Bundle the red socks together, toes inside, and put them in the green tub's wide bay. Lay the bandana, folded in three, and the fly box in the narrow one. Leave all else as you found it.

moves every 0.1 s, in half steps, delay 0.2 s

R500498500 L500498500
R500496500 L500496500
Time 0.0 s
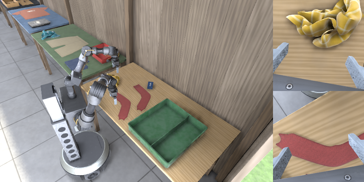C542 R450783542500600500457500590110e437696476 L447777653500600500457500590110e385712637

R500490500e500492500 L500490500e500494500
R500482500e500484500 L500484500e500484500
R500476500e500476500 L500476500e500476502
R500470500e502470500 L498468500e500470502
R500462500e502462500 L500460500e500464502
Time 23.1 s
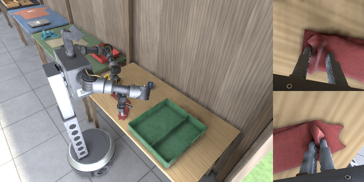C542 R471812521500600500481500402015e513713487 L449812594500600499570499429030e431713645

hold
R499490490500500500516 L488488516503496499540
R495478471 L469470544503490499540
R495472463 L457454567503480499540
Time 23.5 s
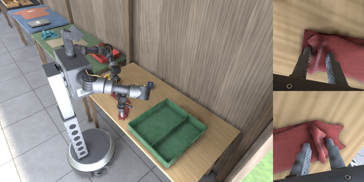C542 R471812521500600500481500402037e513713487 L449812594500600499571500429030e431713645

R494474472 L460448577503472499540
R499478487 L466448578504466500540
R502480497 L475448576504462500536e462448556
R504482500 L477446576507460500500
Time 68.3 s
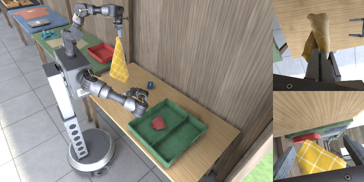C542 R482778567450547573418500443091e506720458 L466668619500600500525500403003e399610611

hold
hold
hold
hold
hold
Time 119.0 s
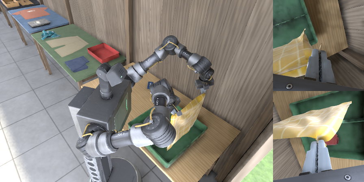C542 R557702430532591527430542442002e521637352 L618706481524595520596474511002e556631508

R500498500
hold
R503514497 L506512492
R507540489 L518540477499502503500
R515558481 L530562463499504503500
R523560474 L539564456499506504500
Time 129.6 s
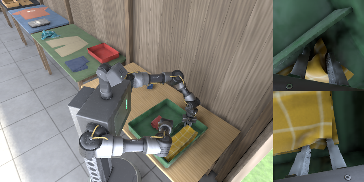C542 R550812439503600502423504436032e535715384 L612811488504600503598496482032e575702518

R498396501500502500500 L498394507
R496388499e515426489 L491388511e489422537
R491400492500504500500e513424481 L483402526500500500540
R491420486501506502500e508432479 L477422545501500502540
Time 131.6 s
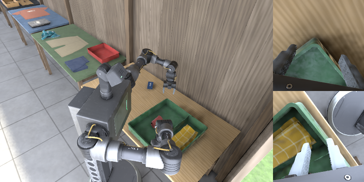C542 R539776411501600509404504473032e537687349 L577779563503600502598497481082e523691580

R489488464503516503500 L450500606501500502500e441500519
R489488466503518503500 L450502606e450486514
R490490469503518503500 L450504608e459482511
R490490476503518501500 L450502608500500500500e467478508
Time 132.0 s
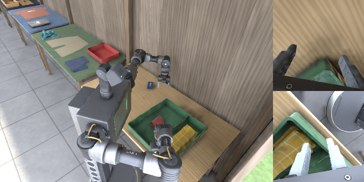C542 R536774404501599512401503485032e534686339 L567780584502600501598498481082e509695585

R492494482503516501500 L450502606
R494496489503516501500 L450506608501500502500
R498498494503518503500 L450508606501500502500
R501498497505518503500 L452508606
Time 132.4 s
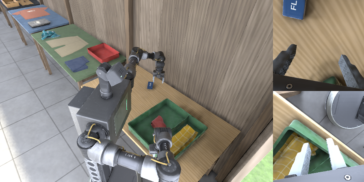C542 R535773400502599514400502497032e532686333 L557781606502600501598498481082e502691586

R502498499504518501500 L452508606500500500500
R500498500503516501500 L451510604499500503500
R500498500503514501500 L460506584
L481500546
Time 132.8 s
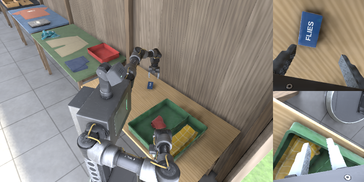C542 R535773399503599517400501509032e530687330 L547783627501600500598499481082e505691586

L496498514
L500498500502500499500
hold
hold
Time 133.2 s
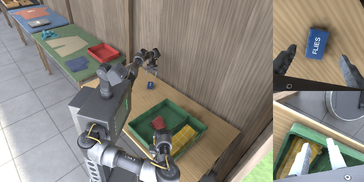C542 R535773399503598517401500514032e530688329 L544784636500600499598500480082e514694583

L498536486
L495574472
L492588467501498502500
L492580475
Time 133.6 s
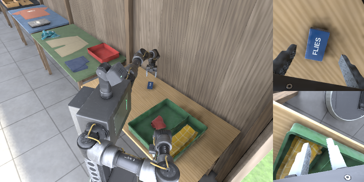C542 R535773399503598517401500514032e530688329 L543788634500600500598500480082e512693584

L496570487
L498564492
L499558498e531532486
L500552500e525538486
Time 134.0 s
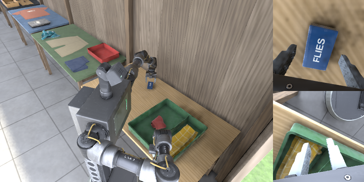C542 R535773399503598517401500514032e530688329 L542805630499600500598501481082e513696583

L500534500e512530490
hold
hold
L499496498499500498465
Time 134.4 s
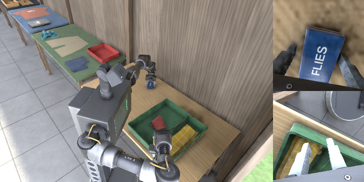C542 R535773399503598517401500514032e530688329 L542814630499600500598501481082e519702581

hold
L500498500500500500500
hold
hold
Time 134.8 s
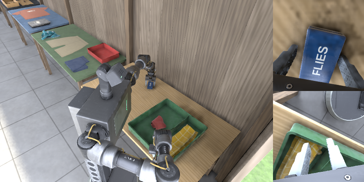C542 R535773399503598517401500514032e530688329 L542814630500600500598500481064e518703581

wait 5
L500498500
hold
hold
L503452501
L502406499
L499382492
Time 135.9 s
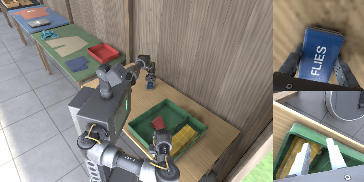C542 R535773399503598517401500514032e530688329 L542814630500600500598500481058e519703581

L498388480498502501500
L505408463498504501500
L513430443498508501500
L523456421501510502500
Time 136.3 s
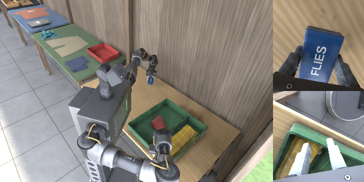C542 R535773399503598517401500514032e530688329 L542792628501600501598500481058e505689586

L526472404501512502500
L528484390500512500500
L527488387498512501500
L529490386498512501500
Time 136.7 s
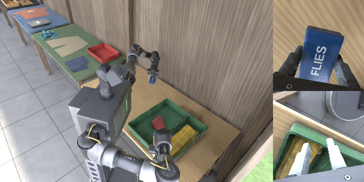C542 R535773399503598517401500514032e530688329 L546785614500600501597501475058e499685587

L531490385498512501500
L531492385497512499500
L529494388498514501500
L529494386500514500500
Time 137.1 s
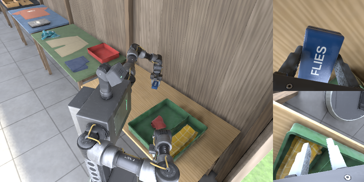C542 R535773399503598517401500514032e530688329 L552783591500600501594500467058e499684587

L529492386500512500500
L529492386500512500500
L529494386498514501500
L529496386498514501500
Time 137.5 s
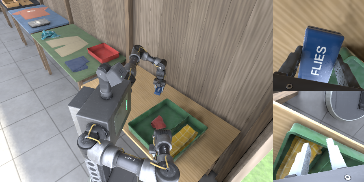C542 R535773399503598517401500514032e530688329 L558782566500600501591500458058e508688585

L529496388500512500500
L529496386500512500500
L531494385500512500500
L531496385498514501500e593526450
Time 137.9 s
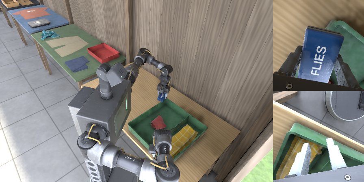C542 R535773399503598517401500514032e530688329 L563782546500600500587500451058e519692582

L529498386500514500500e596518440
L529498386500512500500e597502434
L526498385500512500500e601490420
L529498386498512501500e595478415
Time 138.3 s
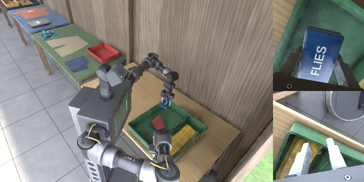C542 R535773399503598517401500514032e530688329 L569782524500600500582500443058e537698572

L530498388498514501500e592468406
L529498386500514500500e587462397
Re500496500 L529498386500512500500e580456389
L527500387500512500500e569464388
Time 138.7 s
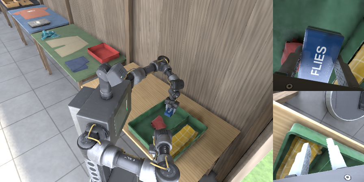C542 R535773399503598517401500514032e530688329 L575782501500600500577500436058e556694555

L529500388500512500500e558480385
L529500388500512500500
L528500390500512500500
L524512398498512501500
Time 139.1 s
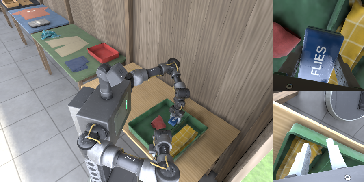C542 R535773399503598517401500514032e530687329 L581783478500600501571501430058e571688532

L522526411497510499500
L517550434499508498500
L511570457499506498500
L506590479
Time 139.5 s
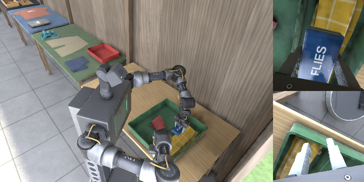C542 R535773399503598517401500514032e530687329 L586785458499600500566501425058e577690512

L502598493
L501590502
L499572504
L499542503
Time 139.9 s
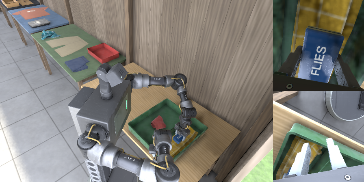C542 R535773399503598517401500514032e530687329 L587802451500600500564501423058e578702503

hold
hold
hold
hold
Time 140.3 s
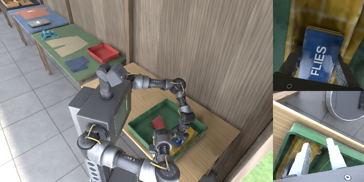C542 R535773399503598517401500514032e530687329 L587812452500600500564500423058e577709502

L501498502500500500517
hold
hold
hold
L499474498
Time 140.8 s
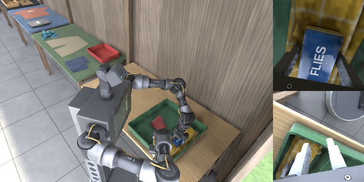C542 R535773399503598517401500514032e530687329 L587812452500600500564500423075e577709502

L499434498
L492400502
L480392510
L466398517
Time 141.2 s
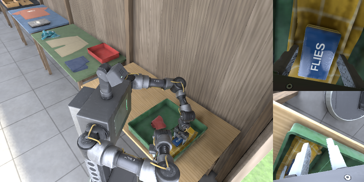C542 R535773399503598517401500514032e530687329 L587807452500600500564500423075e577706503

L455404523e498430534
L443408526e495416529
L434412531e491414530
L431414532e486412528
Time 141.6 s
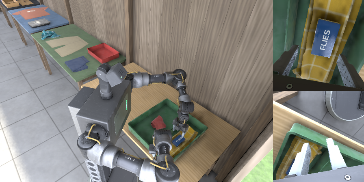C542 R535773399503598517401500514032e530687329 L582787455501600500564499423075e578693510

L429414533e482416529
L443432526e484436522
L467464517e491470511
hold
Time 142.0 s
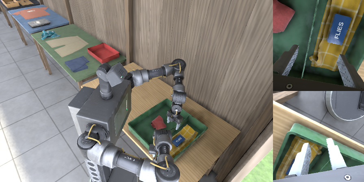C542 R535773399503598517401500514032e530687329 L569770461501600500564499423075e575675516

hold
hold
L499496498
hold
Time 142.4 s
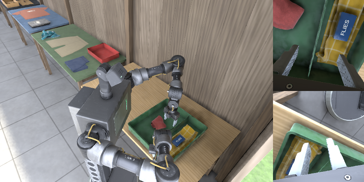C542 R535773399503598517401500514032e530687329 L565766463500600500564500423075e574671517

hold
hold
hold
hold
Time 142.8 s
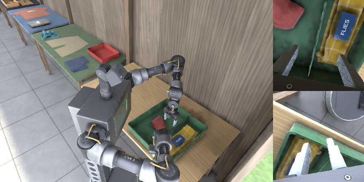C542 R535773399503598517401500514032e530687329 L565765463500600500564500423075e574671517

hold
hold
hold
hold
